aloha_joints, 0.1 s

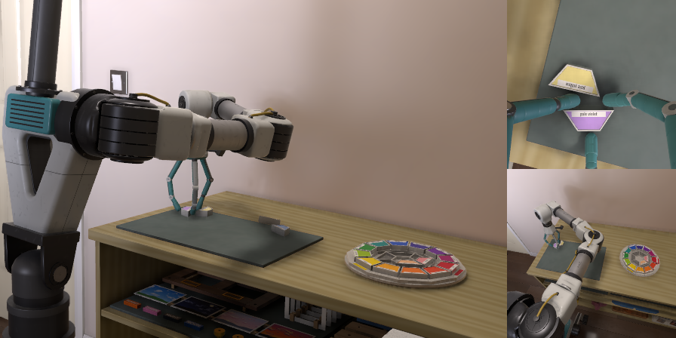R joints 90 12 -80 76 -99 97 74, 569 79 27, 0 0 -100, -98 19 0, 42, tips 0 -22 199, 19 11 199, -33 19 200. Torso joints 258. Base. Camera -776 -1072 494, 80 56 -19, 58 -81 4
[1.570, 0.209, -1.396, 1.335, -1.726, 1.687, 1.293, 0.24, 0.000, -0.022, 0.199, 0.019, 0.011, 0.199, -0.033, 0.019, 0.200, 0.258, 0.000, 0.000, 0.000]

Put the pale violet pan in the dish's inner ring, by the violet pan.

[1.570, 0.209, -1.396, 1.335, -1.726, 1.687, 1.293, 0.20, 0.000, -0.017, 0.199, 0.014, 0.008, 0.199, -0.026, 0.015, 0.200, 0.258, 0.000, 0.000, 0.000]
